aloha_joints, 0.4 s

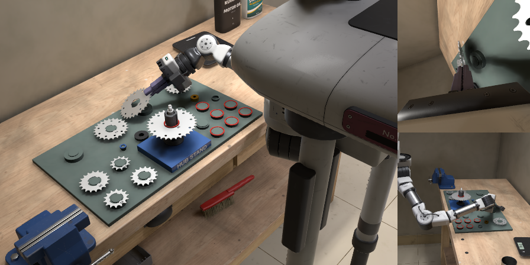R joints 71 62 -72 91 108 -67 36, 816 -82 74, 40 77 -49, -23 -43 -87, 2. Torso joints 661. Base. Camera -149 628 840, 57 -54 -62, -71 -70 -6
[1.241, 1.079, -1.263, 1.593, 1.887, -1.168, 0.633, 0.01, 0.661, 0.000, 0.000, 0.000]

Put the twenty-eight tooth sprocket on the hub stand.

[1.252, 1.039, -1.224, 1.598, 1.951, -1.154, 0.591, 0.00, 0.662, 0.000, 0.000, 0.000]
